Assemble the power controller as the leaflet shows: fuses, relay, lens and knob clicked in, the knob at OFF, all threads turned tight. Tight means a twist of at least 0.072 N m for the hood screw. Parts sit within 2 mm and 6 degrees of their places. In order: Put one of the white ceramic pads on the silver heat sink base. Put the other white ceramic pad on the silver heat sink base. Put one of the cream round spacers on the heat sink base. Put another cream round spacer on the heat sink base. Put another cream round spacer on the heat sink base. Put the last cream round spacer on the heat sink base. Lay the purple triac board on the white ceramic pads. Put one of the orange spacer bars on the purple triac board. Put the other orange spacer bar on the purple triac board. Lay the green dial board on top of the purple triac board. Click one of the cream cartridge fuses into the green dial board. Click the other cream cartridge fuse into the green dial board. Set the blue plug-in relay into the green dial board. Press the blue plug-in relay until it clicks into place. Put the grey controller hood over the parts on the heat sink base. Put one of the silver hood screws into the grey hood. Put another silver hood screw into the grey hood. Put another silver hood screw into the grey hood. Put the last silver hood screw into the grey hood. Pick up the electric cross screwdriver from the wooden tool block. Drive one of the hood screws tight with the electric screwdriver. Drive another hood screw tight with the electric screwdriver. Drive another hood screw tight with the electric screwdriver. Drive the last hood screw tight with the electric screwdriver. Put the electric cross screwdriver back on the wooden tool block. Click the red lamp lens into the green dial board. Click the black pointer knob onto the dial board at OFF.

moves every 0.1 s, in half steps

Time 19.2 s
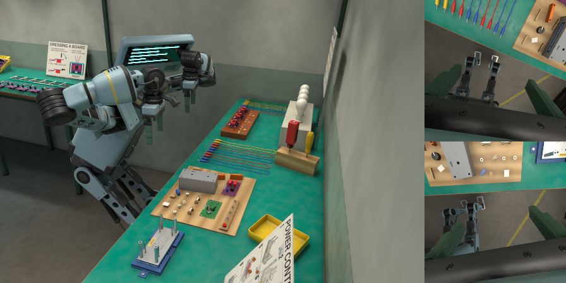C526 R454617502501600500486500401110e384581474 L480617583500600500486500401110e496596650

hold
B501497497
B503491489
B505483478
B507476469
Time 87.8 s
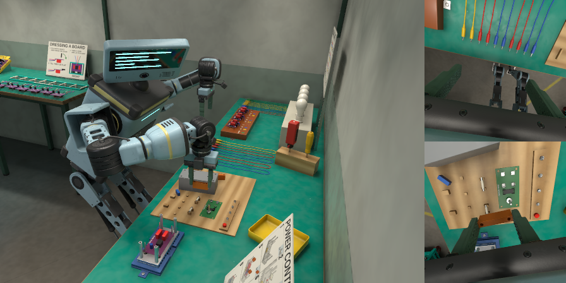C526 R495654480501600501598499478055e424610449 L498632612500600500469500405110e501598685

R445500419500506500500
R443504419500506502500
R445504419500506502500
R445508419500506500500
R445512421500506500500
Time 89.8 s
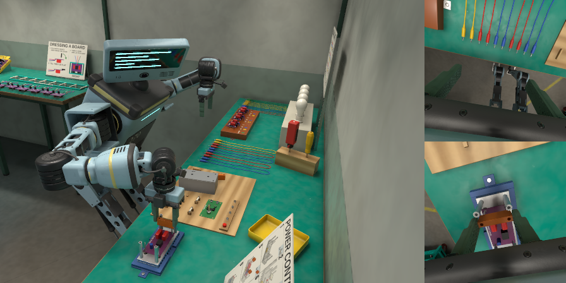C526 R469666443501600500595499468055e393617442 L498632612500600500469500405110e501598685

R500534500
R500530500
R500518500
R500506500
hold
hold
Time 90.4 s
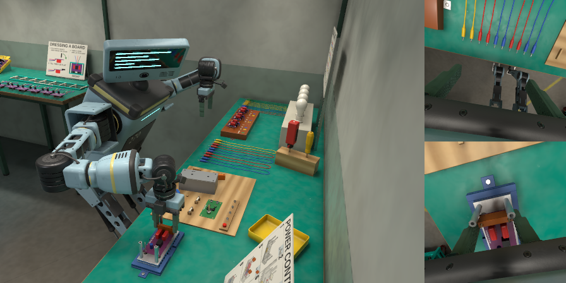C526 R469672443501600500595499468055e392619442 L498632612500600500469500405110e501598685

R500500500500500500510
hold
hold
hold
R500490500
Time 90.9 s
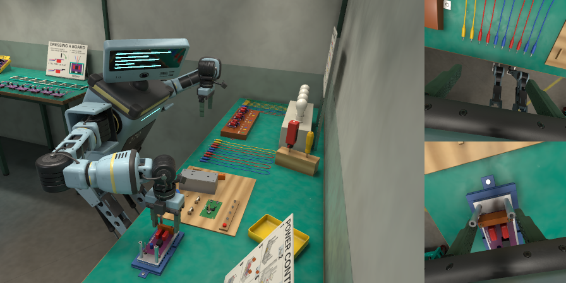C526 R469671443501600500595499468065e392619442 L498632612500600500469500405110e501598685

R500472500
R500460500
R502454502
R508460519500498500500
R519470543500494500500
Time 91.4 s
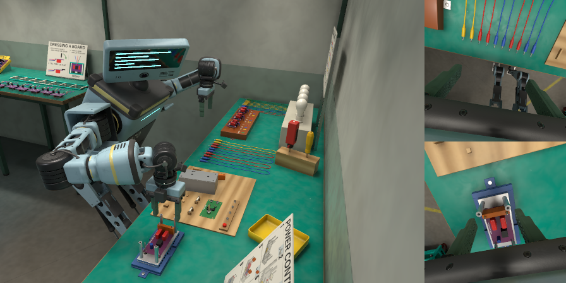C526 R471661446501600500595499469065e394617442 L498632612500600500469500405110e501598685

R531480564500492502500e540484503
R539486579500490502500e552482504
R542490586500490500500e558488507
R542494588500492500500e561492509
R542492588502492500500e565488512
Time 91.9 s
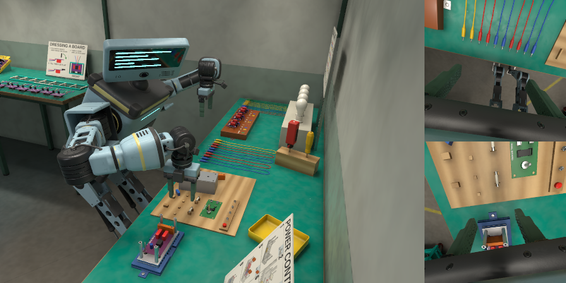C526 R482658469501600500597499478065e408613443 L498632612500600500469500405110e501598685

R542494588502490500500e568488518
R542498588500492500500e572490523
R544500588500492500500e573490527
R544500588500492500500e571490531
R542502588500492498500e570492535
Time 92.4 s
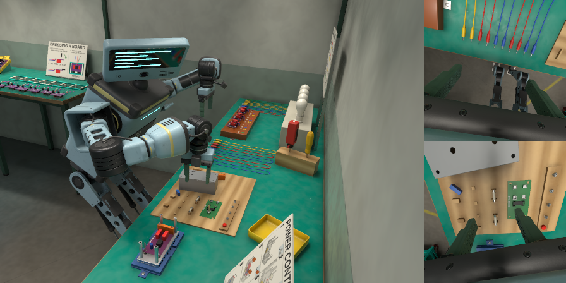C526 R494657494500600500599500486065e428610451 L498632612500600500469500405110e501597685

R542506590502492498500e570496538
R542508588502492500500e571496545
R544510588500492500500e571496551
R544512588500492500500e568498556
R542518586500490500500e565504560
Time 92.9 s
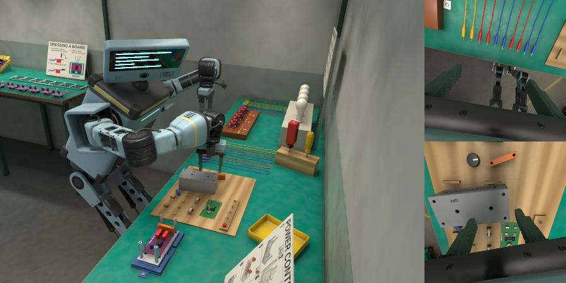C526 R506660518500600501600500494065e448609464 L498632612500600500469500405110e501598685

R540524585502490498500e561510562
R537536579502492498500e553518559
R534548568500492498500e544520554
R526552551
R513548526
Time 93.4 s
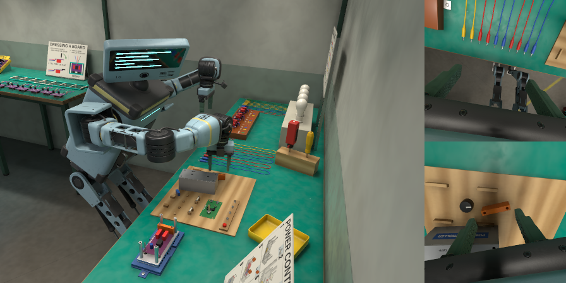C526 R514672537500600502600500500065e461614479 L498632612500600500469500405110e501598685

R503532506
R500514500
hold
hold
R500508500
R500516500
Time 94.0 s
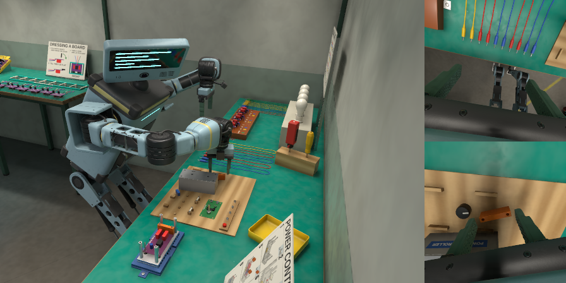C526 R515675537501600502600499500065e462616480 L498632612500600500469500405110e501598685

R500520500
R500518500
R500512500
hold
hold
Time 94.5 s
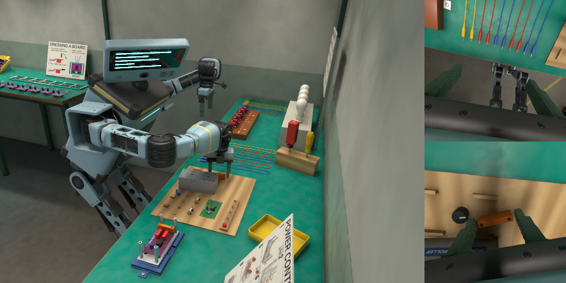C526 R515679537500600502600500500065e462619480 L498632612500600500469500405110e501598685

R500500500500498500485
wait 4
R500500500500500500492
hold
hold
R500480498
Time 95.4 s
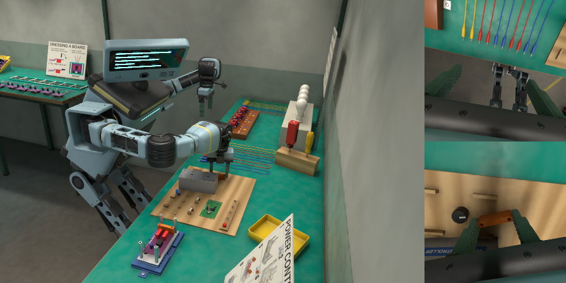C526 R515679537500600502600500501055e462619480 L498632612500600500469500405110e501598685

R496458496
R490434483500502500500
R484420466500504502500e479456475
R476420447500506502500e466456462
R468430434500508500500e457468451
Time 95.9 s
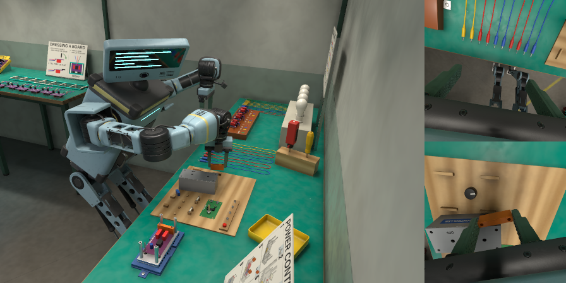C526 R511661530500600502600500498055e457609474 L498632612500600500469500405110e501598685

R463446421500508500500e444476443
R462456413500506502500e442482445
R458468410500506502500e436490444
R458476408500508500500
R457484406500508502500
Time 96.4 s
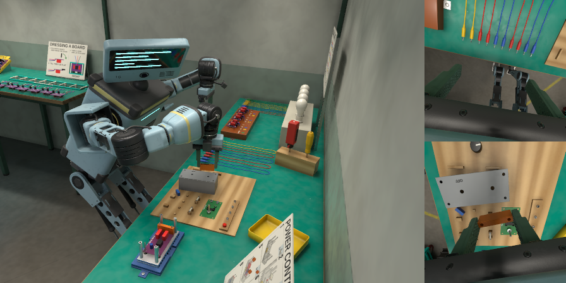C526 R500650506501600502600499491055e440606458 L498632612500600500469500405110e501598685

R457488406500508502500
R457492406498508500500
R457496404498506500500e424504463
R457500404500506502500
R457502406500508502500
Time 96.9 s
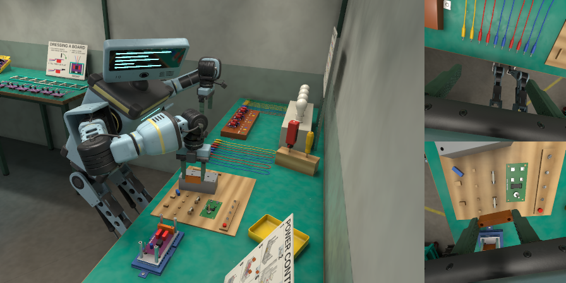C526 R488648479500600501599500484055e420608447 L498632612500600500469500405110e501598685

R459506407500508500500
R459508405500508500500
R457510406500508500500
R457514406498506500500e441508491
R459516407498506500500
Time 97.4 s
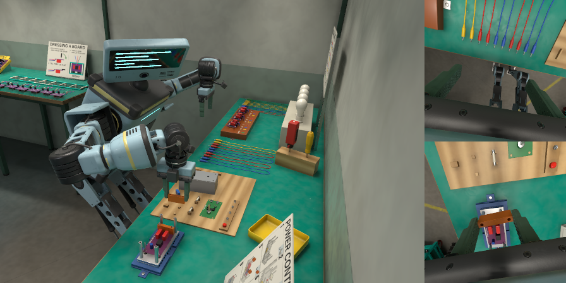C526 R476651452500600501597500477055e402612443 L498632612500600500469500405110e501598685

R458516408500508500500
R458520408500508500500
R460524409500508500500
R464526415498508500500
R468530430498506500500
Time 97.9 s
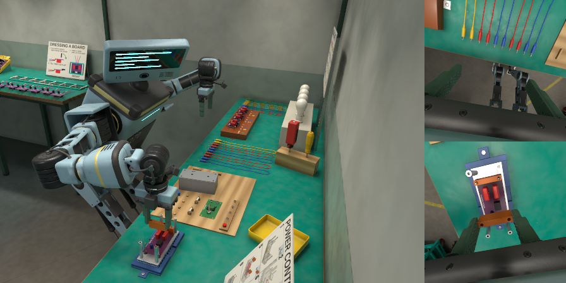C526 R465657427501600500595500470055e391616442 L498632612500600500469500405110e501598685

R479530455498504500500
R492528479
R499518494
hold
hold
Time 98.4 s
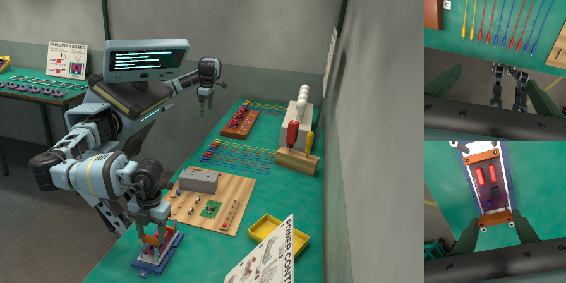C526 R462663421501600499595499469055e388618442 L498632612500600500469500405110e501598685

hold
R500500500
R500502500
R500508500
R500514500
R500522500
R500528500
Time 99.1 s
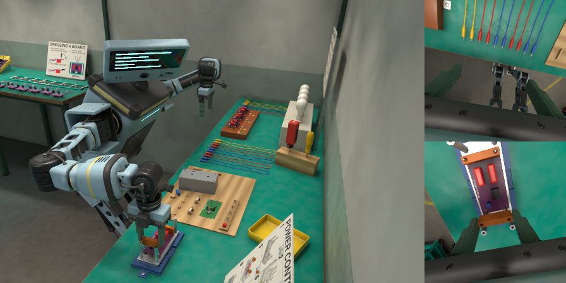C526 R462666421501600499595499469055e388618442 L498632612500600500469500405110e501598685

R500532500
R502532500
R500520500
hold
hold
